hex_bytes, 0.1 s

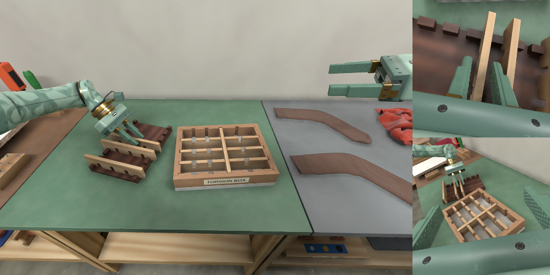R 275 162 361, -86 24 45, 47 1 88, 110. L -243 424 451, 64 74 -19, -27 -1 -96, 26. Base. Head 11 43. Camera 1017, 0 68 73, 100 0 0

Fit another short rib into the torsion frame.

8008008008008008000007FD805803800800800C37800800800800800
